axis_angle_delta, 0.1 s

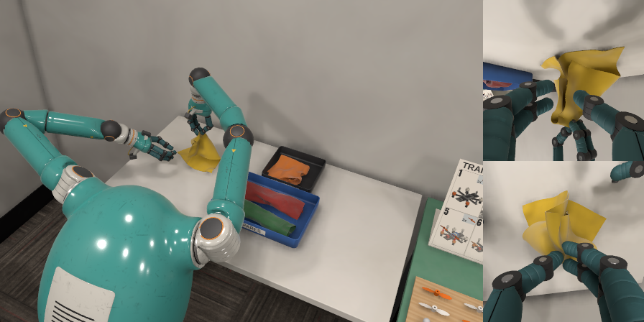R 599 91 145, 8 4 -100, 7 100 5, 0, tips 0 -9 145, 12 6 148, -12 6 148. L 501 165 90, 56 -64 -53, 76 65 1, 22, tips 0 20 146, 12 -19 147, -12 -19 146. Base. Camera -632 -590 1163, 71 29 -64, 42 -91 5

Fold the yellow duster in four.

right position: 0.0 0.0 0.0; gripper: 0.0; thumb: 0.0 2.6 -1.6; index: 0.0 -2.3 -1.3; middle: 0.0 -2.3 -1.3
left position: 0.2 -1.4 -0.3; rotation: -0.34 -0.31 0.89 5.2; gripper: 2.2; index: 0.0 0.0 -0.1; middle: 0.0 0.0 0.0
base: 0.0 0.0 0.0
